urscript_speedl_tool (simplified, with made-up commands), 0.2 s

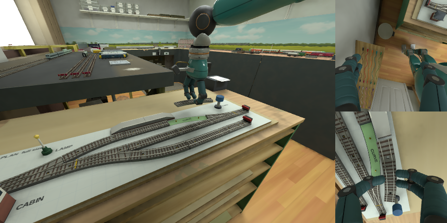R 95 188 409, 1 100 3, -25 -3 97, 20, tips 0 -21 130, 12 17 131, -12 17 131. L -388 -87 -228, 0 100 0, 79 0 61, 126, tips 0 75 145, 12 -74 147, -12 -74 147. Base. Head -43 30. Camera 255, 0 49 87, 100 0 0

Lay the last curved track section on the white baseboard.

right: speedl(in_tool([0.014, -0.019, 0.010, 0.00, 0.00, 0.00]), a=5)
right: rq_move(243)
right: set_thumb([0.000, 0.000, 0.000])
right: set_index([0.000, 0.000, 0.000])
right: set_middle([0.000, 0.000, 0.000])
left: speedl(in_tool([0.000, 0.000, 0.000, 0.00, 0.00, 0.00]), a=5)
left: rq_move(0)
left: set_thumb([0.000, 0.000, 0.000])
left: set_index([0.000, 0.000, 0.000])
left: set_middle([0.000, 0.000, 0.000])
set_base([0.000, 0.000, 0.00])
set_head([0.00, 0.00])
